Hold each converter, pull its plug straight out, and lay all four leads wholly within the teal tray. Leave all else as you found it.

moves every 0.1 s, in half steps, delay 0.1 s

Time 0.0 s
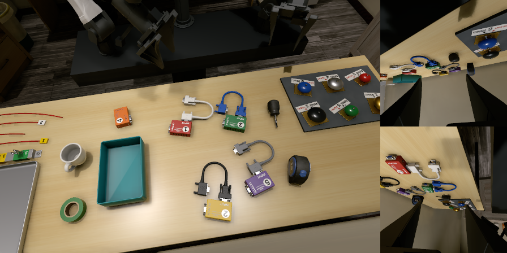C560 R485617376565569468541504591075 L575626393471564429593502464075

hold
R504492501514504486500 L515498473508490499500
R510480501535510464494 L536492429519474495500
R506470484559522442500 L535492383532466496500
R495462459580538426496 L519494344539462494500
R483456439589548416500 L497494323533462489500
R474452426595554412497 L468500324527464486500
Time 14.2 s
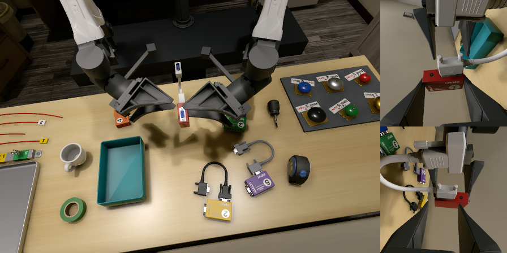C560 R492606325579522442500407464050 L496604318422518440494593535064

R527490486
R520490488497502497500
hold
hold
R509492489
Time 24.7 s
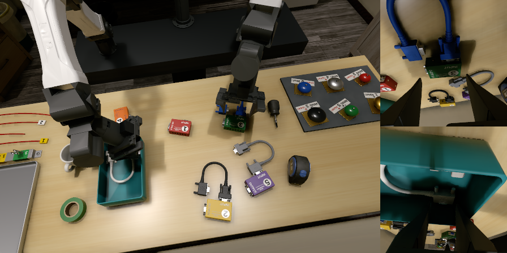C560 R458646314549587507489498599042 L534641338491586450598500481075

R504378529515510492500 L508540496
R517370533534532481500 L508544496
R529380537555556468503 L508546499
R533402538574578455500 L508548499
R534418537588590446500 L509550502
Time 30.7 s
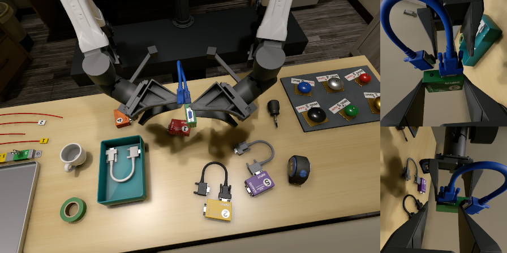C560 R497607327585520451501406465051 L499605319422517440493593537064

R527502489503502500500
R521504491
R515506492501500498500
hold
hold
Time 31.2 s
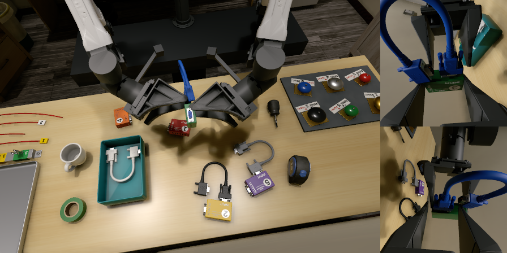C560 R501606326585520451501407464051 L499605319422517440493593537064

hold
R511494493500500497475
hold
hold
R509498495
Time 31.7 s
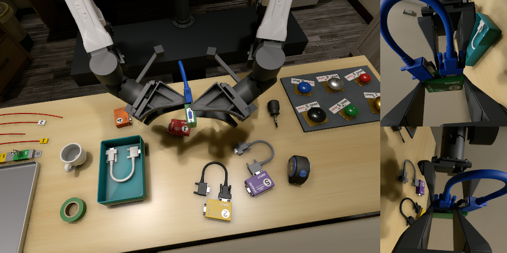C560 R501606326585520451501407464033 L499605319422518440493593537064

hold
hold
R518484523497486495490 L520504470498484499500
R526472550495472491500 L547514441500468494500
R531462575493460489500 L570526417501454490500
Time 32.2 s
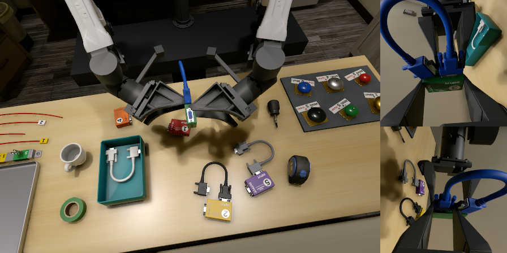C560 R501606326585520451501407464033 L500605319422518440493593537064

R537456599492448485500 L587538400503444487500
R541448618490438484500 L607548386504432483500
R544444637490430481500 L624556372505424481500
R546438651490422481500 L639564363507416480500
R548434663488416480500 L651570355507410477500
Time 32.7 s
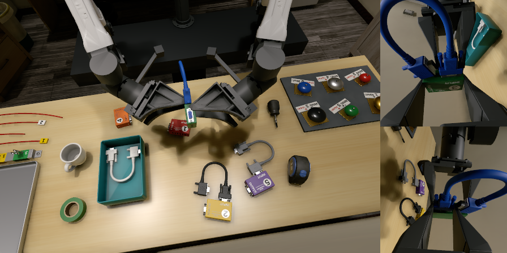C560 R501606327585519452501407464033 L501605318424518438492593537064

R549432672488412480500 L662576348508404475500
R548430679487408478500 L670580345509400474500
R547428680 L670578345
R541430663487418478500 L656568365
hold
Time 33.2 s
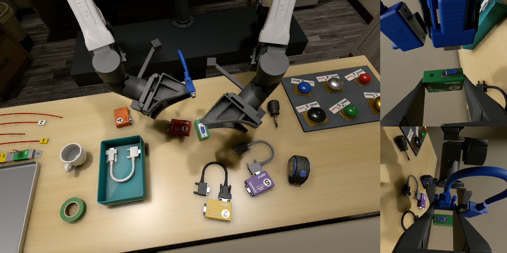C560 R506603339594516471504407464033 L512612306441524423489592537064

hold
hold
hold
hold
hold
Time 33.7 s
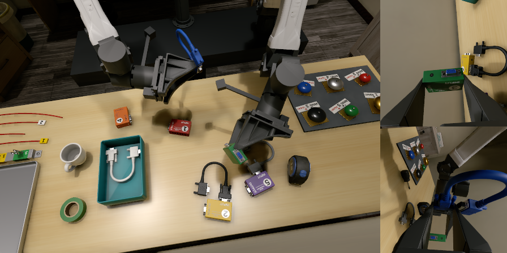C560 R508599348599511488506406467033 L524617299460530414486591538064

R481516505497494519500 L502510520500520472500
R460546498502494544500 L511526549505540444500
R425566487501492574500 L523538582508560416500
R388568471493492599500 L533528606507576396500
R355564449486488616500 L539504612500582385500
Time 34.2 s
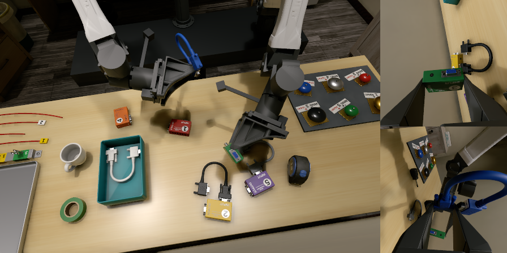C560 R504604346596526488521408468033 L525625305457545422510589545064

R330564432480486629500 L538492607495586381500
R317562416476486637500 L536492606494586380500
R313564403474488640500 L543502604497582380500
R314568395474492640500 L547508602498580378500
R317560391472496639500 L549506597498576378500
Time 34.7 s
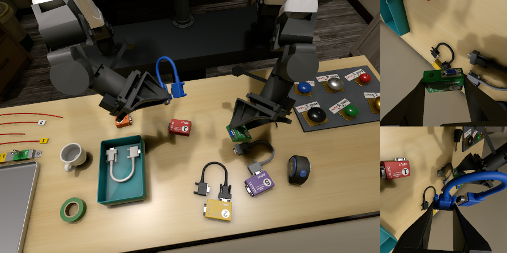C560 R484605326569568476567427484033 L530625319462567437569566529064

R334542384469496630500 L550502584494572383500
R352526375464496621500 L544502569489568392500
R365522365463498603500 L528532544485556412500
R376528362465502583500 L512568523484544435500
R390538373472502565500 L504594514489528460500
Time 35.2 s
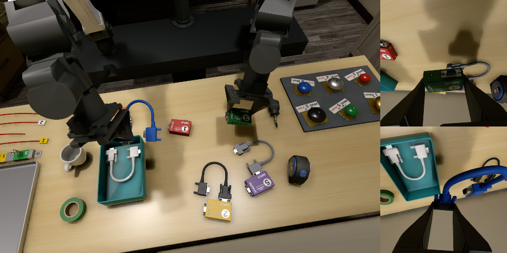C560 R461611303515589458598481494033 L534631334485584449599514494064

R402548386477502549500 L502608507494514479500
R412546400482502537500 L503600500498506490500
R422540413484504528500 L501574496498502496500
R438528427488504521500 L501546493
R457516443489502517500 L499528489493502499500
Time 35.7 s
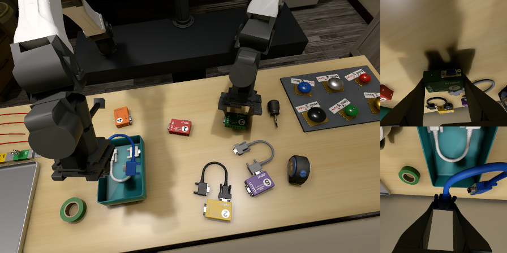C560 R446620288489586450599509493033 L535647339493587451598498483064

R475508455 L501524490
R484502466492500506500 L503526497498502496500
L504524501
R491500477 L506524502501502496511
L506524505
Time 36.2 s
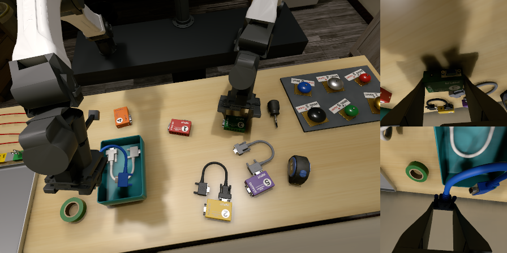C560 R442622283484584448599514493033 L534649338492586449599499483064

hold
hold
hold
hold
R494528482496502499500 L510484513504500495500
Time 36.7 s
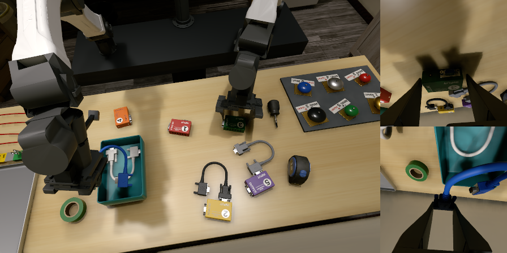C560 R442622283484584448599514493033 L534649338492585449599499483075

R501556483495502496500 L513444519505500494500
R510582485 L515408523505496494500
R519606493 L517380517504490495500
R525612498500502500500 L521380468497472497500
R529608496 L530410421496452499500
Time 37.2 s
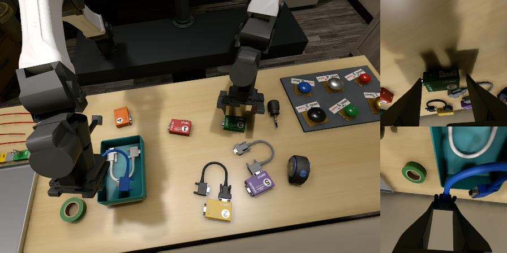C560 R442627282485583447599513492033 L536644341494588452599497483075

R528600495497502500500 L540456387497436497500
R525592492496502502500 L554500368501424496500
R517580489496502502500 L562538367508420491500
R507574488499502502500 L563550378511420491500
R501562493500504503500 L555544382508426491500
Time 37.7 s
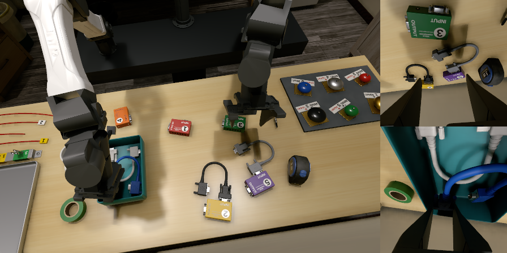C560 R446642283485584448599513493033 L539630319507583445599499511075

R500554497 L548532381502432494500
R499542502 L540534393498446496500
R497534503502502501500 L532544415497460497500
L528562451500476497500
R497526503503502503500 L520572480504488498500
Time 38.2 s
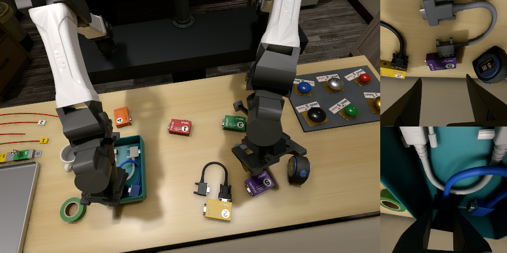C560 R447648282485584448599514493033 L544634294524581447590501543075

L514564496505496497500
L510548498504498498500
hold
hold
hold
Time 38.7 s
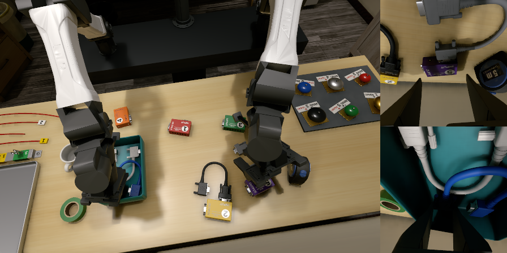C560 R446648282485584448599514493033 L545640292526581448589500546075

hold
R497524503503502503510
R497524503503502503509
hold
hold
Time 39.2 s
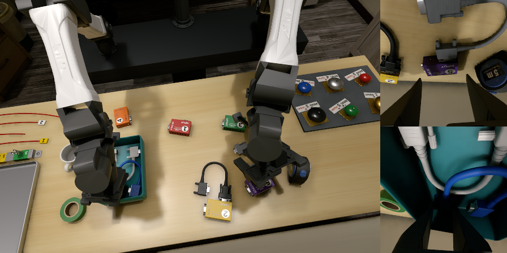C560 R446648282485584448599514493033 L545640292526581448589501546075

hold
hold
hold
hold
R496478507 L504534501505502497500
